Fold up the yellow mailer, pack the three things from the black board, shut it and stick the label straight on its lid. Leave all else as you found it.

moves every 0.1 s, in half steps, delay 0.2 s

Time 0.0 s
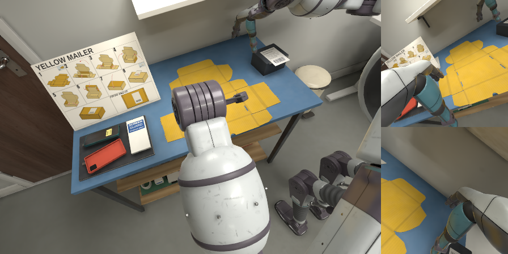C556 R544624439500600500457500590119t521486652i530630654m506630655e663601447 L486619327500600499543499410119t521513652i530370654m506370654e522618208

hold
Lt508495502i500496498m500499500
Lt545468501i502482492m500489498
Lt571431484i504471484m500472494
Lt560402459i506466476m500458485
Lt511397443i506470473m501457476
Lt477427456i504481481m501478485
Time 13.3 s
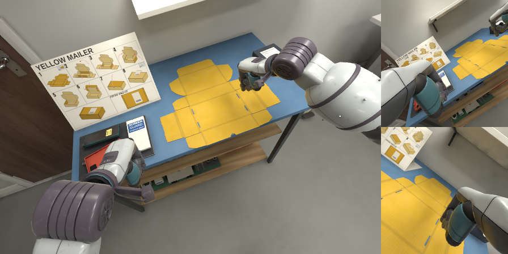C556 R538638381495599510455489589000t530554600i526559653m508554593e636619281 L448621298503599514521513403000t529446600i526441653m508446593e431607156

R528566532 L534540607
R513540515 L535540605504502502500
L537540606503502503500
L537542604
L537542604503502503500
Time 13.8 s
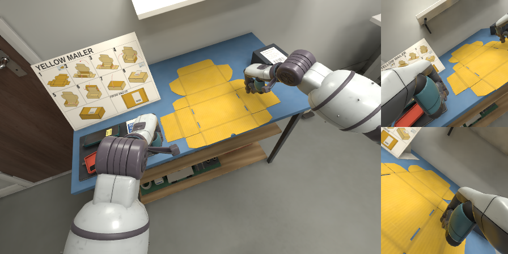C556 R545652390494599512453486587000t530554600i526559653m508554593e641620279 L457631324503599516519515403000t529446600i526441653m508446593e440617180

L537544604503502503500
L536546603502502505500
L536550603500502504500
L534554596500502504500
L532558582498502504500
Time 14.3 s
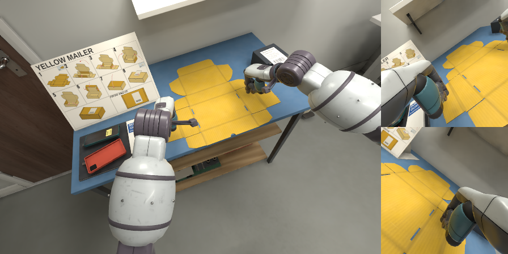C556 R545652389494599513454486587000t530554600i526559653m508554593e641620279 L466641350500599516516516403000t529446600i526441653m508446593e452621204

L526554560498502505500
L514532532
hold
R500498500 L500500500
hold
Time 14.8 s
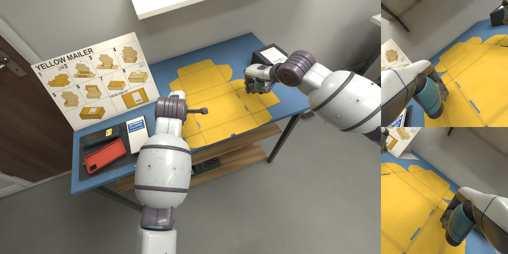C556 R545652390494599513453486587000t530554600i526559653m508554593e641620279 L472653365497599514514514402000t529446600i526441653m508446593e462621220

hold
hold
hold
R500500500
L500500500
hold
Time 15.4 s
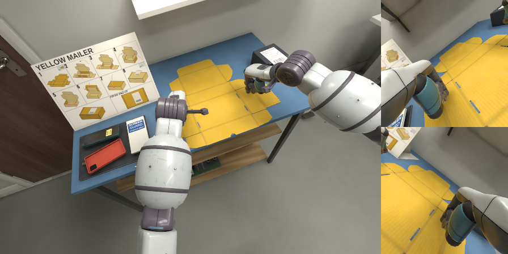C556 R545652390494599513453486587000t530554600i526559653m508554593e641620279 L472653365497599514514514402000t529446600i526441653m508446593e463621219

hold
R499506502 L499506502
R499524502 L500522500
R500538500 L500536500
R501534498 L500532500
R501524498i499502501 L501524498498500499500
R500522500i500501500 L500522500
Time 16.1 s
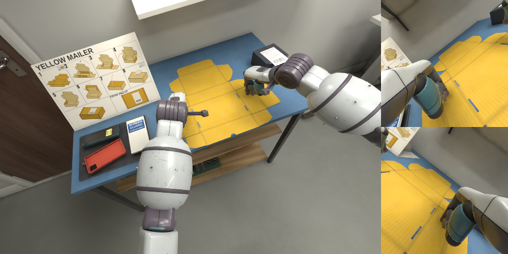C556 R545655390493599513453486587000t530554600i526559653m508554593e640621278 L472655366498599515514515402000t529446600i526442653m508446593e463621219

R501520503i500501501 L499518502
hold
R499520502i499500500
Ri500501500
Ri500501500
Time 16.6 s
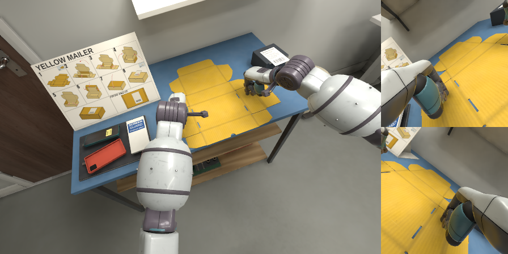C556 R545655390492599514454484587000t529554600i526561654m508554593e640621278 L472655365498599515514515402000t529446600i526441653m508446593e464622219

Ri500499500
R503516493i500501500 L502516495497502501500
R508516477497502497500i500499500 L508514482
R515516461497504497500i500498499 L512514468497504501500
R519514447496504498500i501492498 L515512461496504500500i500503499
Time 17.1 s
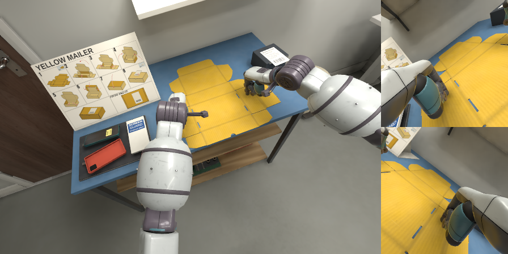C556 R545655389493599514454484587000t529554600i525562654m508554593e640621278 L472655365498599515514515402000t529446600i526440654m508446593e463622219

R522514440498504499500 L516512454496506500500
R522512435498504499500i501491497 L517512451496506500500i501504499
R523512434497506497500i501495499 L518512449498506499500
R521512433497506497500i501495498 L521512448498506499500i501506498
R520512435497506497500 L518510449496506500500i501506498
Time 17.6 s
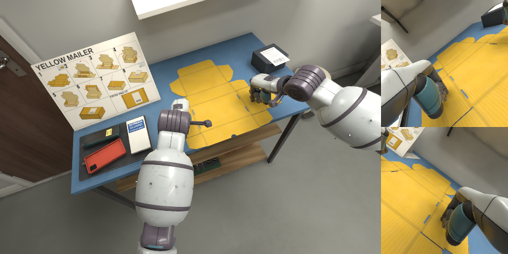C556 R549655377493599514457484589000t529555600i526561654m508554593e648626269 L475655356498599515510515402000t529445600i525436655m508446593e461624210

R520510439 L516510453496506500500i501506498
R519510447496504498500i500498499 L516510459
R515512456i500499500 L513512464498504499500
R511512470 L509512475
R505512485
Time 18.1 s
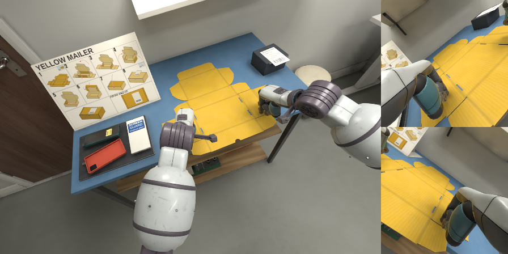C556 R554656362494599514461484591000t529554600i526559653m508554593e655631258 L480655344499599515506515401000t529446600i526441653m508446593e459627200

Ri500497499 Li500503499
hold
Ri501496499
R501506498499502497500 L501506498
R501486498 L501486498
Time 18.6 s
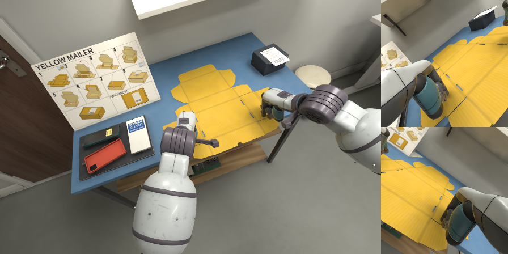C556 R556655358494599514462485591000t529554600i526560654m508554593e656631255 L481655341499599515505515401000t529446600i526441653m508446593e458627197

R500470511498498499500 L493470506497500501500
R500468550498492499500i500499500 L473468527497494501500i500501500
R502484584498486499500i499501500 L454484545497486501500i500499500
R502498604496484498500i499501500 L445498556497484501500
R503500606498484499500 L442500557497486501500
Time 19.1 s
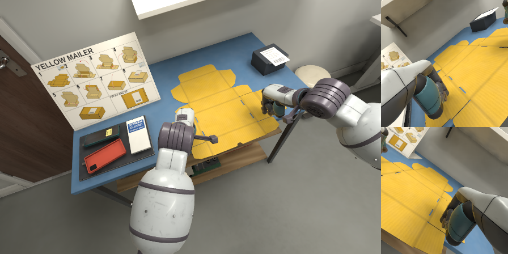C556 R556651361494599514460485591000t529554600i526558653m508554593e656630259 L479650342499599514506514401000t529446600i526441653m508446593e457626200

R502500604i500501500 L441502555500490500500i500499501
R504506600 L443506551
R503508597 L444508552
R503512589i500501501 L450512548
R501522557 L468524532i500501500
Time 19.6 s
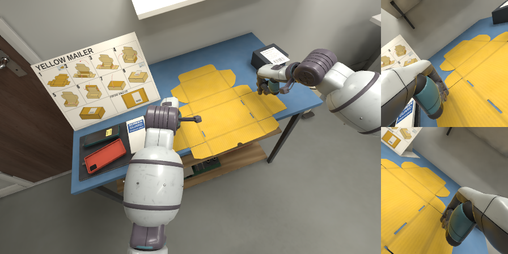C556 R556651387494599511451488586000t529554600i526559653m508554593e650620276 L465651356498599512516512402000t529446600i526441653m508446593e458622212

R501532522i500501500 L486532511i500502500
R500530500 L498530499i500501500
R502520496i500498500 L502518496
L503510499
R500510500i500499500
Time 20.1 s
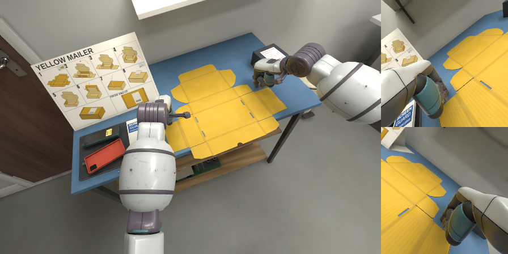C556 R557656399494599511451487586000t529555600i526560654m508554593e644617282 L458656363498599512516513402000t529445600i526441654m508446593e458619217

Ri500498499
Ri500499500
hold
R504508491i500501500 L502508495497502501500
R510508478498502499500i500499500 L507508488497504501500
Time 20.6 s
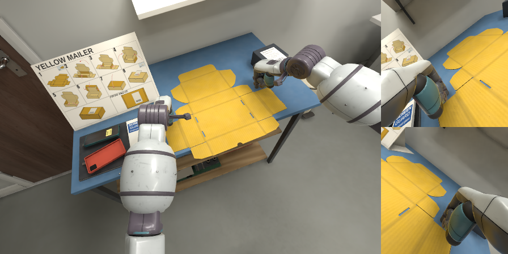C556 R557656399494599512451486586000t529555600i526559653m508554593e644617281 L458656363498599513516514402000t529446600i526440654m508446593e459619217

R516508463498506499500i500499500e528512475 L511508481498506499500
R518508453498506499500i500501500 L513508475498506499500
R522508446499506497500i500497499 L515508472498506499500
R524506445498508499500 L516508470498508499500i500502499
R524506445498508499500 L516508470498508499500
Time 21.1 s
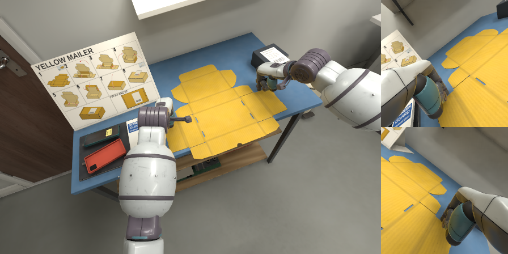C556 R559656393494599512454486588000t529555600i526561654m508554593e649619277 L459656360498599513513513402000t529446600i526439654m508446593e457620214

R521506448498506499500i500497499 L515508472500508500500
R518506453498506499500 L513506475499506502500
R518508460498506499500 L511506479497506501500i499500500
R510506472 L508506486
hold
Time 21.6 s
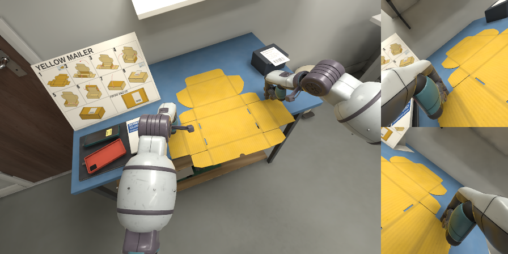C556 R565656381494599513459486590000t529554600i526560654m508554593e656624267 L463656353498599514507514401000t529446600i526440653m508446593e455621207

R501506498 L503508497i500502499
hold
hold
R502506496 L503506493i499500500
R501506494499498497500 L504506486498498499500
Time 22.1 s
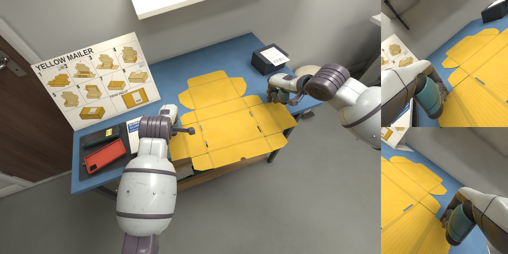C556 R566656377494599512461486591000t529554600i526560654m508554593e658625265 L464656352498599513506513401000t529446600i526440654m508446593e455621206

L502508486i500501500
R500504496 L503504488
R500486500 L502486496
R503468499498496499500 L507468499i500503499
R516464489497484497500i500499500 L536464494494502499500e494490513
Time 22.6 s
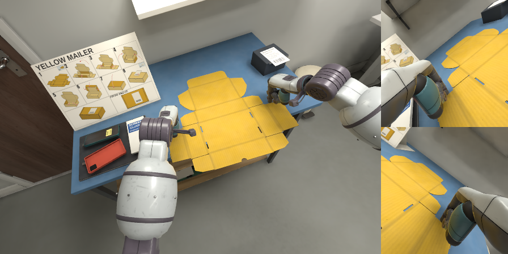C556 R566656376495599512460487591000t529554600i526560654m508554593e659625265 L464656350499599513507513401000t529446600i526439654m508446593e455622204

R534480473492470492500 L574480480487506501500i500499500
R545494463489462491500i500501500 L599490474482508501500
R547496464488460493500i500501500 L603488473480508500500
R545496463488460493500 L601490474480508500500
R543496462488460493500 L598492475480508500500
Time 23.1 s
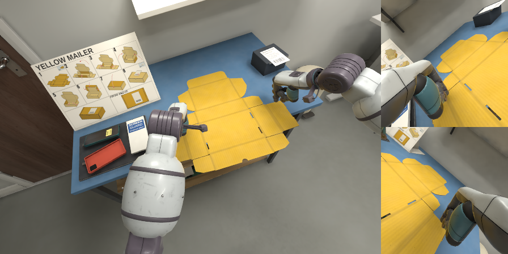C556 R571650372498600508445492583000t529554600i526560654m508554593e668619268 L476650346499600506504506400000t529446600i526441653m508446593e455622207

R543494462489460491500 L599492474481508498500
R543496462489460491500 L599490474481510498500
R543494462487458490500 L601490474480510500500
R539494465488462493500 L600490476480508500500
R528496477491474496500 L601492474480508500500
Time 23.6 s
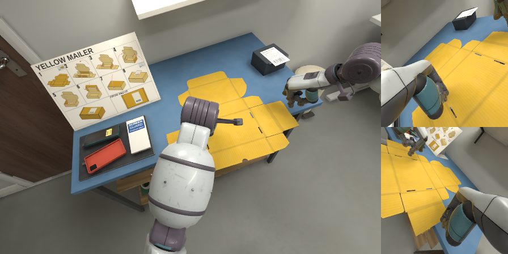C556 R582649362505600501420503560000t529554600i526559653m508554593e682609270 L501648338499600491496491400000t529446600i526441653m508446593e463623214

L592492475483508499500
L562494484489506500500
hold
hold
hold
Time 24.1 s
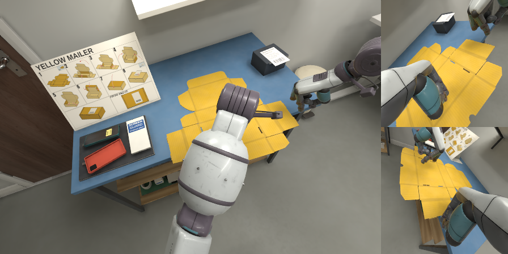C556 R588648357509600497410509543000t529554600i526559653m508554593e687604271 L524645332497597478490477403000t529446600i526441653m508446593e472624223

hold
hold
hold
R501502498
hold
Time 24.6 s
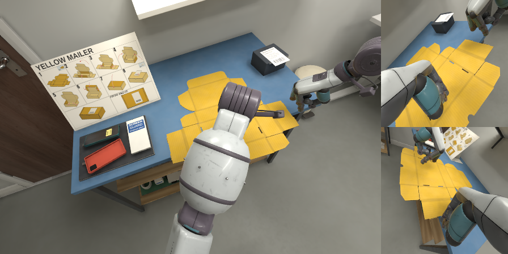C556 R588648357509600496410509543000t529554600i526559653m508554593e687604271 L524645332497597477490477403000t529446600i526441653m508446593e473624223

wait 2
Rt500501502i499505501
Rt499500518i497522505
Rt496480545i496545505
Rt493446549i497555500
Rt494440530i498546495
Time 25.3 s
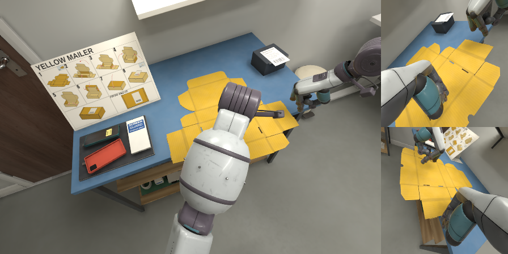C556 R588648357509600496410509543000t529554605i525566655m508554593e687604271 L524645332497597477490477403000t529446600i526441653m508446593e473624223

Rt497456507i500527494
Rt499480498
Rt500492498
Ri500501500
hold
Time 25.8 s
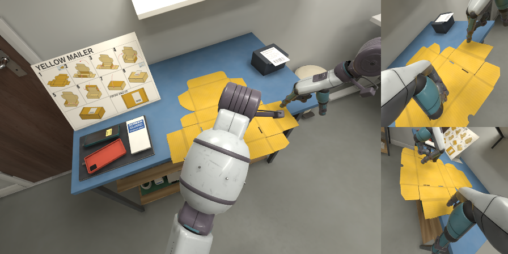C556 R588648357509600496410509543082t522489653i522629653m508554593e687604271 L524645332497597477490477403000t529446600i526441653m508446593e473624223

hold
Rt499509501i509510497
Rt497514502i510508497
Rt497532503i507508497
Rt497531502i503507497
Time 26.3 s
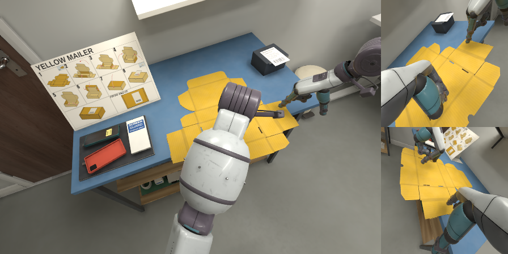C556 R588648357509600496410509543082t521492653i527635651m508554593e687604271 L524645332497597477490477403000t529446600i526441653m508446593e473624223

Rt501535498
Rt504534494i501507496
Rt506533491i501508496
Rt507531487
Rt507529484
